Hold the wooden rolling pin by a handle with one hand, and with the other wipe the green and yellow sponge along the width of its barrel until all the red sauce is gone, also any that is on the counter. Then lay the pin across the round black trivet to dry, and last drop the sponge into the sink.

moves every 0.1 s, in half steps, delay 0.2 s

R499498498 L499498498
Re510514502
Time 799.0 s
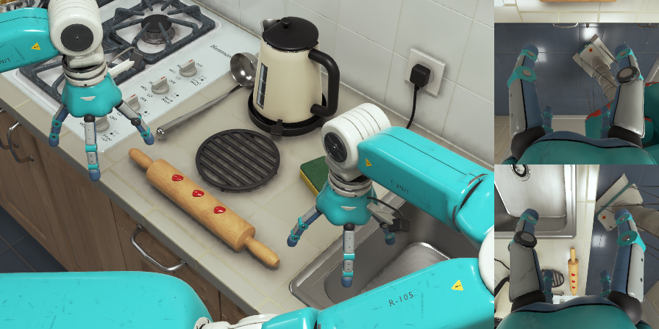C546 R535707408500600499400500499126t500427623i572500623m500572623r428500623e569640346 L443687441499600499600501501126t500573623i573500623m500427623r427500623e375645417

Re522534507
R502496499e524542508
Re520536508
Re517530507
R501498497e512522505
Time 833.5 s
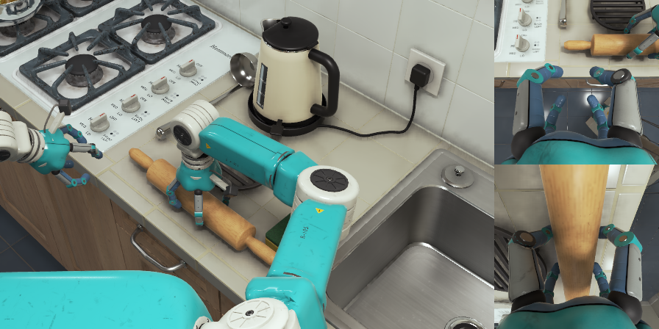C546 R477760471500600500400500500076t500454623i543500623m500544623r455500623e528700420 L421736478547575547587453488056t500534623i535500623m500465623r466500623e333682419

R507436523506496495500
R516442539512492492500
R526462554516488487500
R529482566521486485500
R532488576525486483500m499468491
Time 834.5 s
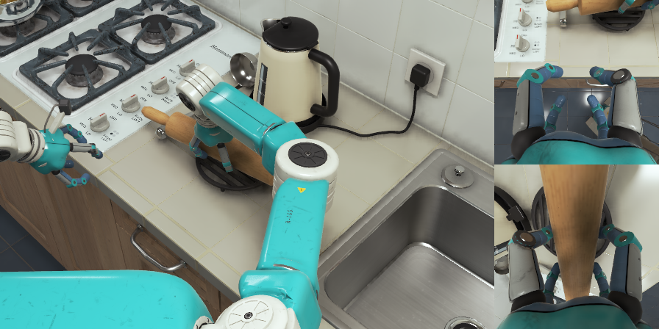C546 R490749501519594528404524484076t500454623i543500623m500544623r455500623e519690424 L421736478547575547587453488056t500534623i535500623m500465623r466500623e333682419

R510510524m498468491
R506502512m498468491
R501496502502500499500m498468491
Ri469499491m498468491r534499490
Ri469499491m498468491
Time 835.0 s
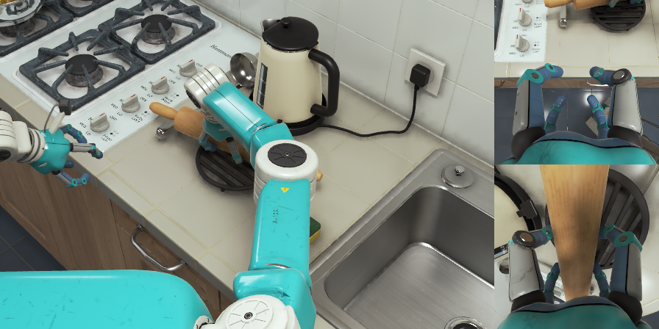C546 R493752507520593531405527482076t500454623i543500623m500544623r456500623e513692425 L421736478547575547587453488056t500534623i535500623m500465623r466500623e333682419

Ri469499491m498468491
Ri469499491m498468491r533499490
Ri469499491m498468491r533499490
Ri469499491m498468491r533499490
Ri469499491m498468491r533499490
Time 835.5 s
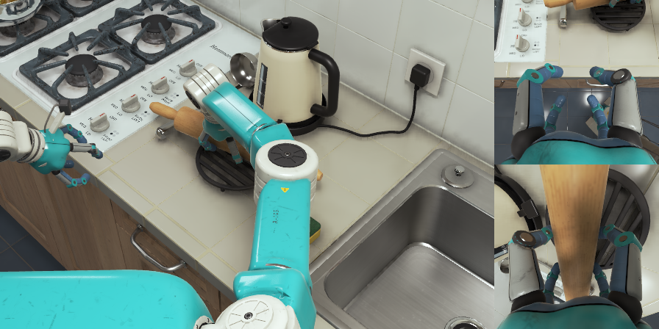C546 R493752507521593531405527483076t500454623i543500623m500544623r456500623e513692425 L421736478547575547587453488056t500534623i535500623m500465623r466500623e333682419

Ri469499491m497468491r533499490
R500496496501500502500i469499491m497468491r533499490
R502504495497500504500i469499491m497468491r533499490
R504510495496500505500i469499491m497468491r533499490
R504508495i469499491m497468491r533499490
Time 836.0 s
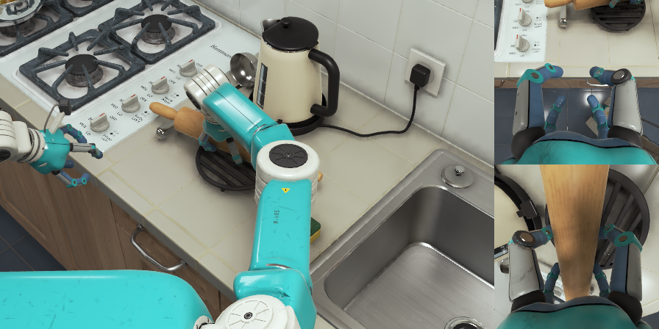C546 R493753506520593531405526482076t500454623i543500623m500544623r456500623e513692425 L421736478547575547587453488056t500534623i535500623m500465623r466500623e333682419

R502504495i469499491m497468491r533499490
R500502496i469499491m497468491r533499490
R499504498t500512498i480499496m498480496r521499496
Rt500502500i496500500m500496500r504500500
Rt500499500i501500500m500501500r499500500
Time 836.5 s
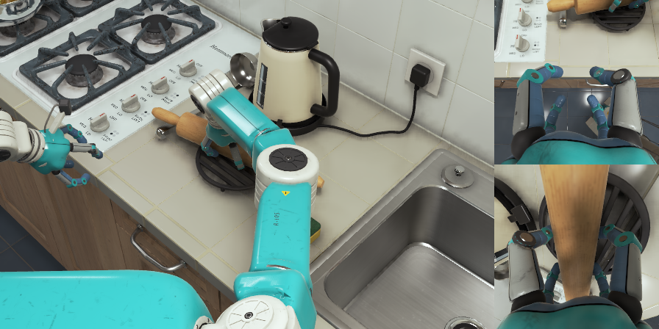C546 R494756506518594530405524482076t500454623i543500623m500544623r456500623e513693425 L421736478547575547587453488056t500534623i535500623m500465623r466500623e333682419

Rt500498500i502500500m500502500r498500500
Rt500497500i503500500m500503500r497500500
Rt500494500i507500500m500506500r494500500
Rt500494500i509500500m500507500r494500500
Ri506500500r495500500
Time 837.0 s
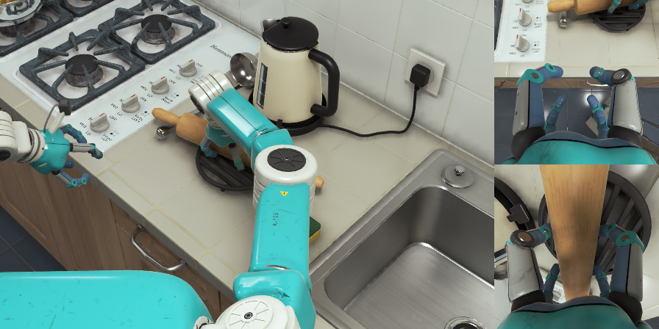C546 R493756506518594530405524482085t500450623i547500623m500548623r451500623e513694425 L421736478547575547587453488056t500534623i535500623m500465623r466500623e333682419

R501498497t500499500m500503500r498500500
Rt500501500
hold
Rt500501500
hold
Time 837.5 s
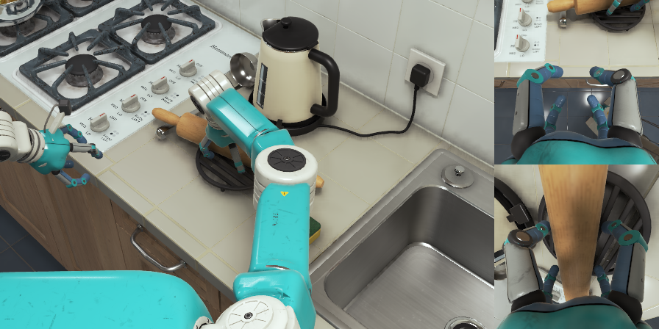C546 R494756506518594530405524482093t500447623i553500623m500553623r447500623e513694425 L421736478547575547587453488056t500534623i535500623m500465623r466500623e333682419

hold
R498480492t500493500i507500500m500507500r494500500
R495462487t500492500i508500500r493500500
R493442481r493500500
R494434471498502501500m500503500
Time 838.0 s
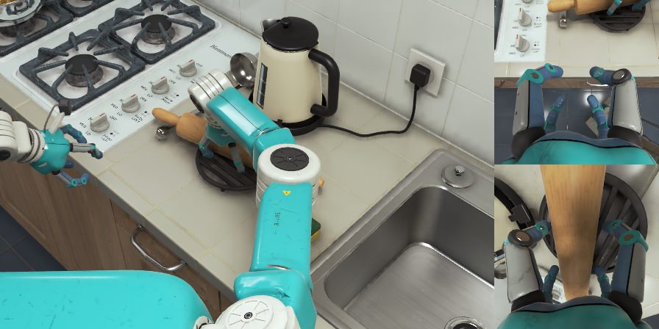C546 R493752505519594530405525482102t500442623i558500623m500558623r443500623e515692424 L421736478547575547587453488056t500534623i535500623m500465623r466500623e333682419

R511446452492506506500
R532468432486510512500
R552486417480514515500
R557496410479514515500
R558500407479516515500
